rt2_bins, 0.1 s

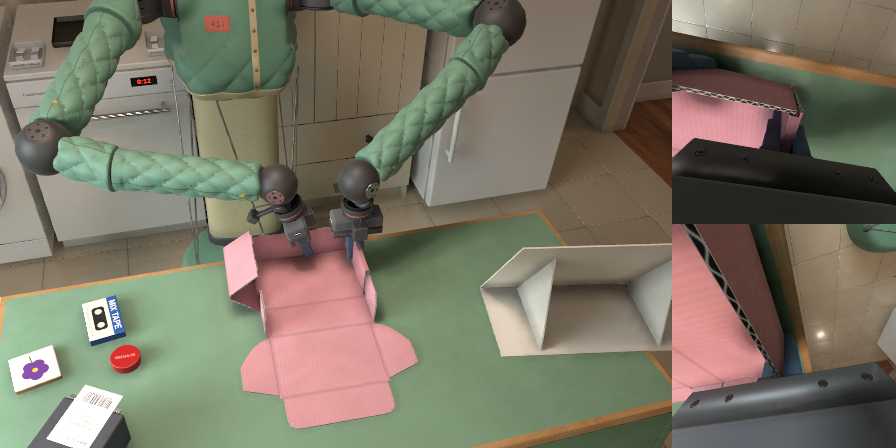R 724 101 20, 0 31 -95, -100 -1 0, 3. L 762 203 27, 0 0 -100, -1 100 0, 9. Base. Camera 1851 -88 1092, -74 17 -66, 20 98 3

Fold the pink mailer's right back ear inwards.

0 128 128 127 128 128 128 255 128 128 128 128 128 128 255 128 128 128
